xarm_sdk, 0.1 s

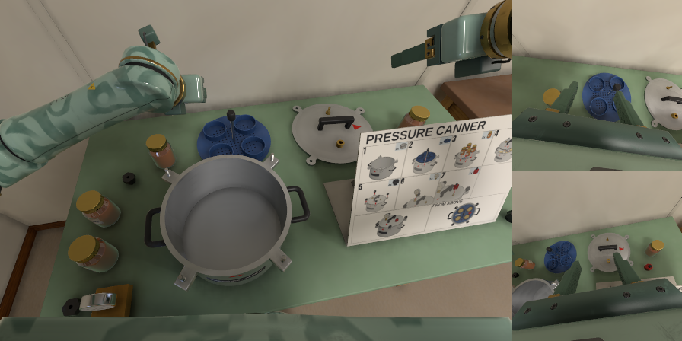R 514 -272 392, 71 18 -69, 24 -97 0, 60. L 575 157 266, 73 3 -68, 4 -100 0, 67. Base. Head 0 56. Camera 131 0 618, 56 0 -83, 0 -100 0
right.set_servo_cartesian([513.7, -272.2, 391.8, 180.0, -46.7, 14.1])
right.set_gripper_position(464)
left.set_servo_cartesian([575.3, 157.4, 266.3, 179.6, -47.0, 2.6])
left.set_gripper_position(515)
base.move(0.0, 0.0, 0.0)
head.move(0.0, 56.1)

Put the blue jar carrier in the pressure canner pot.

right.set_servo_cartesian([513.7, -272.2, 391.7, 180.0, -46.7, 14.1])
left.set_servo_cartesian([593.7, 123.6, 229.7, 180.3, -47.6, 6.6])
left.set_gripper_position(522)
